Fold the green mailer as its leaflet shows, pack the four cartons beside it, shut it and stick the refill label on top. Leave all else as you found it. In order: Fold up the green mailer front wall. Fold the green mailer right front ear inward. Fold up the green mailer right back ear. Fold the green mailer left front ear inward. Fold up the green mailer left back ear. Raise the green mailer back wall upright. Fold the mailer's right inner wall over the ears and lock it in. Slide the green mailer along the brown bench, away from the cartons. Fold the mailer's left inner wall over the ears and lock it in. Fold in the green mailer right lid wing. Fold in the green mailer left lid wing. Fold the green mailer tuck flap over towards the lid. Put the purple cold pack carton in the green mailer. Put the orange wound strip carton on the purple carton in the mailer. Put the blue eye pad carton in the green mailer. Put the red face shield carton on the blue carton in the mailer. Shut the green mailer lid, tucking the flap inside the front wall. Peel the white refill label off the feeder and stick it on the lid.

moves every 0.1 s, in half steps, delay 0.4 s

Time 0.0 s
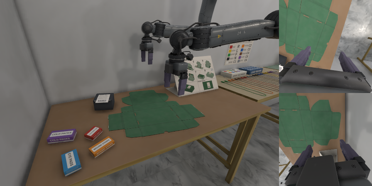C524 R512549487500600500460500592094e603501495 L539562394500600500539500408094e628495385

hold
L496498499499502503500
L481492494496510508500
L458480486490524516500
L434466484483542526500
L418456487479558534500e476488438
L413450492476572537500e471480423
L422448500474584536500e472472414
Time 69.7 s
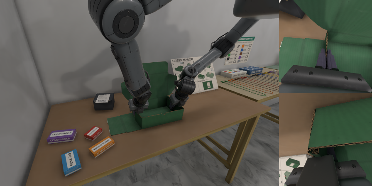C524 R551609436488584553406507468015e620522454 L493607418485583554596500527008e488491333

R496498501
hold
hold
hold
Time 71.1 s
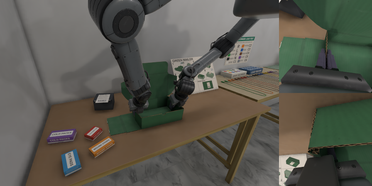C524 R551609436489584553406508468016e619522453 L493607418485583554596500527008e488491333

hold
hold
R511526507513498500490
R511526507512498498500
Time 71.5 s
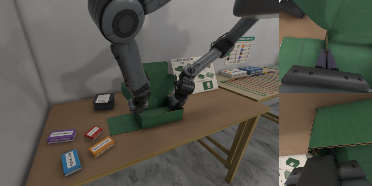C524 R551609436489584553406508468016e620522453 L493607418485583554596500527008e488491333

R511524507
R509522508514498498500
R509522508515498495500
R509520508
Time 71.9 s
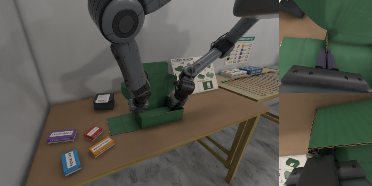C524 R551610436489584552406508468016e620522453 L493607418485583554596500527008e488491333

R509520508515498493500
hold
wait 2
R510522505514498498510
R514524504514498498509
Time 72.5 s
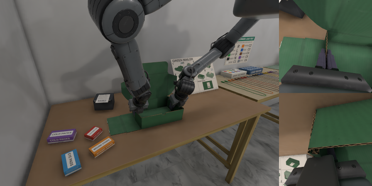C524 R551610436489585552406508468015e620522453 L493607418485583554596500527008e488491333

R514528504514498498500
R516528505513500500500
R517530507513500502500
R519530506
R520532508
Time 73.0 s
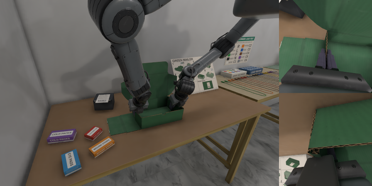C524 R551610436489585552406508468020e620522453 L493607418485583554596500527008e488491333

hold
hold
R520530510
hold
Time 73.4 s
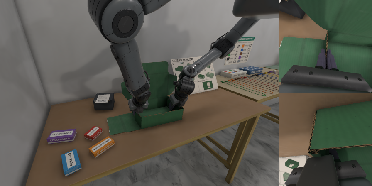C524 R551610435489586550406507467024e620522454 L493607418485583554596500527008e488491333

hold
L505496496500500500500
hold
hold
hold
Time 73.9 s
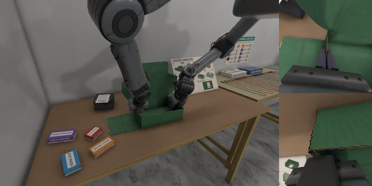C524 R551610435489586550406507467024e621522454 L493607418485583554596500527008e488491333

R513522506519502506476 L508502498500502500510
R506512504518502509500 L506508500500502500509
R501504502516502510500
R497498499513502508500
R497500497
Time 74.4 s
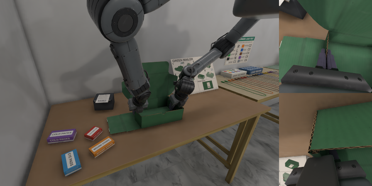C524 R552610435489586550406507467024e621522454 L493606418485583554596500527007e488491332

R497502499509500503500 L499494498498500501500
L500470494484498497500
L502444487472492490500
R507506508506496500500 L498436480469486489500
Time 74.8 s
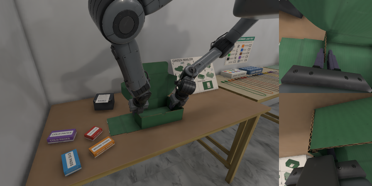C524 R551609435486584552405504468014e620522455 L494607418485583554596499527016e488491333

R516506516506492500500 L493444473469484489500
R528506527506488498500 L479466463472482490500
R534506535506482498500 L469488455476482491500
R537506536506480500500 L466506446480482490500
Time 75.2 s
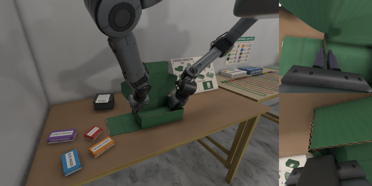C524 R551609435484583553405502468014e619521455 L494601417487588545596499529016e485486332

R537506536506480500500 L466516442480482490500
R534508535506482498500 L476528438479482492500
R534508535506482500500 L484538438480480492500
R536506534508480499500 L499542439482482491500
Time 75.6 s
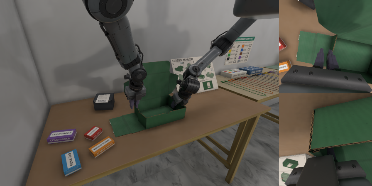C524 R555609439479583552408502460013e623520462 L490592408489596525591500541016e483480331

R536506533506480500500 L511538444486482494500
R530508528506484500500 L516528457488486495500
R522508522506488500500 L515520470492490496500
R518514517506492500500 L507510483
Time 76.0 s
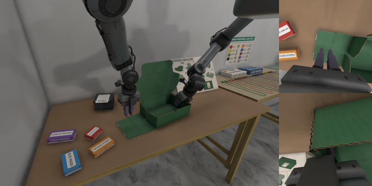C524 R561609446473583548414502448013e626514474 L484598395494599509584500554016e483480331

R517518513
hold
hold
hold
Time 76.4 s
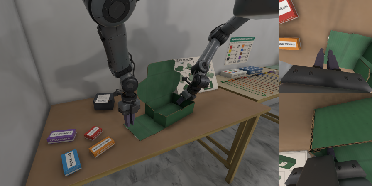C524 R566609450468583545421502439013e626508481 L487604385498600500578502563016e484483331

hold
hold
hold
L505502503
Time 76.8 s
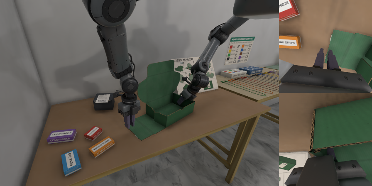C524 R567609451469584543420501439013e626507482 L487605384498600499577502563016e484483331

hold
hold
hold
L504502501498500501484
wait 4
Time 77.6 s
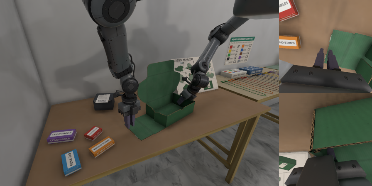C524 R567609451469584543420501439013e626507482 L487605385497600499577502563016e484483331

hold
R510514505 L501510502
R508512504 L497526505499502498500
R507512502 L496538506497504499500
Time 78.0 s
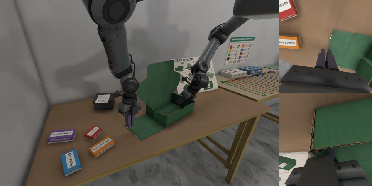C524 R567609451469584543420501439013e626507482 L487605385497600499577503563002e484483332

L493542504e504520530
L493536504498502501500
L499524503
L507514502
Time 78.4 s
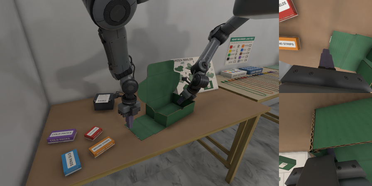C524 R567609451469584543421502439013e626508482 L486607385498600498578503563000e484485333

L511506503
L513502506
L515502508
L516498510
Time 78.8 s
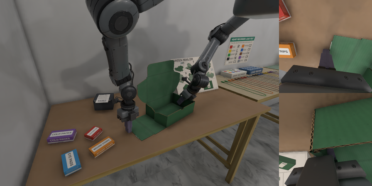C524 R567609451469584543421502439013e626508482 L485615386498600497579504561000e485489339

L516488510
L518476511506502494500
L519466513510502486500
L522462516518500477500
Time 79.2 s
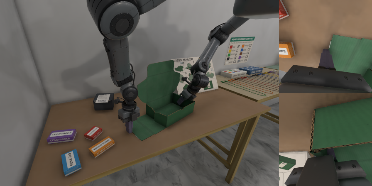C524 R567609451469584543421502439013e626507482 L486615387496600496579505561000e485490339

L528462520524500469500
L531466524528500464500
L533472525529500461500
L528482522524500469500
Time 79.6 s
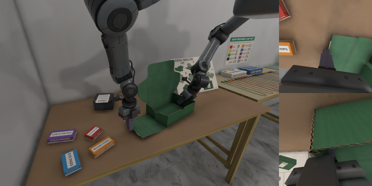C524 R567609451469584544421502439013e626507482 L487610387500600499579501561000e484486337

L519492515514500485500
hold
hold
hold
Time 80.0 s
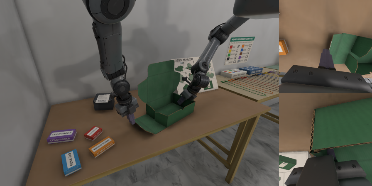C524 R567609451469584544421502439013e626507482 L490603390523596517576471559000e484481329

L508520504504500494540
L507532502509500489540
L515532508513500481540
L521522512516500478540
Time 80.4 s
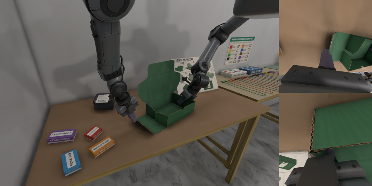C524 R567609451469584544421502439013e626507482 L492601391529593522573464557000e484481327

L524500515521500474540
L536482526524500469540
L544476532522500472537
L550480538519500475500
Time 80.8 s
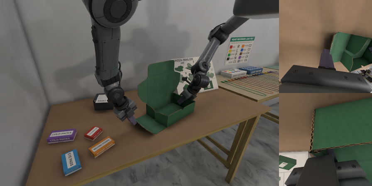C524 R567609451468584544421502439013e626507482 L492606392536589527570455555000e485484329

L545490534517500475500
L542500533516500478500
L542502533511498488500
L542500533504496499500
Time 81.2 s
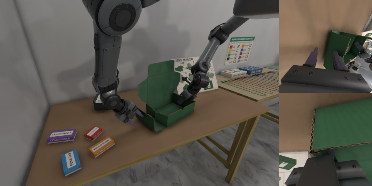C524 R567609451469584544421502439013e626507482 L499604396552575540559434546055e486487330

L541494529493494517500
L535484524488490533500
L526484517487484544500
L519490515489482550500
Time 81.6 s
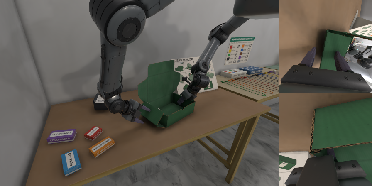C524 R567609451469584544421502439013e626507482 L508602403562562548549421538062e489493333

L519492515490484554500
L518492517491486551500
L512496511493492532500
hold
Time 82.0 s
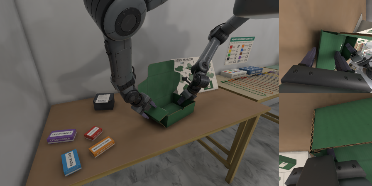C524 R567609451468584544421502439013e626507482 L515600409544576547561436547062e488489326

hold
L499502498
hold
hold
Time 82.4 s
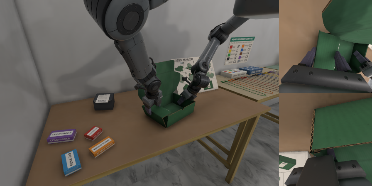C524 R567609451468584543421502438013e626507482 L519598412511589545573462557063e489489324

L508498498495498510480
L516496499492496520500e499510515
L526500510489496525500
L527504519488498529500
L522514522493498536500
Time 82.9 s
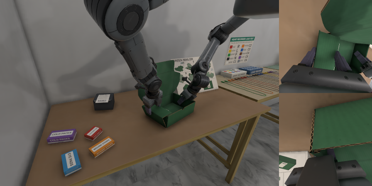C524 R567609451468584544421502438013e626507482 L518598412511589545573463557063e489489325

L511524520500498538500
L501528510506498532500
L495526504509498522500
L503532510514500517500
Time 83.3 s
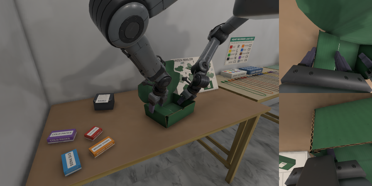C524 R567609451468584543422502438013e626507482 L522598414494592538577481561063e490494330

L506534511515500514500
L507520508509500510500
L508510506505500503497
L510506505
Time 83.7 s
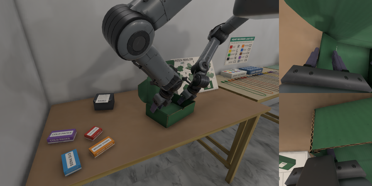C524 R567609451468584543422502438013e626507483 L521601416471587539579499562045e494501336

hold
hold
hold
hold
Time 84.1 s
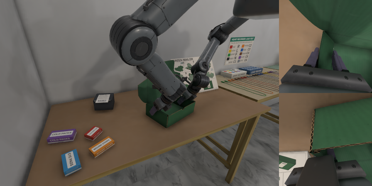C524 R567609451468584543422502438013e626507483 L521605417464582544579501562045e496505339

hold
L508504504498500501490
L505506503497500503490
L506506504497500505490
L499506498494500508490
